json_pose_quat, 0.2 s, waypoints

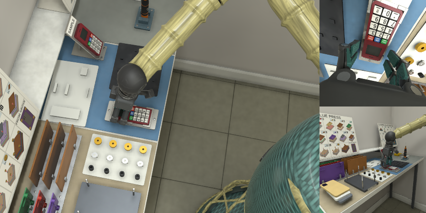R 644 147 839, 13 9 -99, -57 82 0, 76. Base. Camera 158 548 2245, 26 -32 -91, -70 -71 5
{"arm": {"position": [0.644, 0.147, 0.839], "rotation": [0.076, -0.295, 0.952, 0.026], "gripper": 0.076}, "base": [0.000, 0.000, 0.000]}

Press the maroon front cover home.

{"arm": {"position": [0.620, 0.130, 0.885], "rotation": [0.083, -0.299, 0.950, 0.024]}}
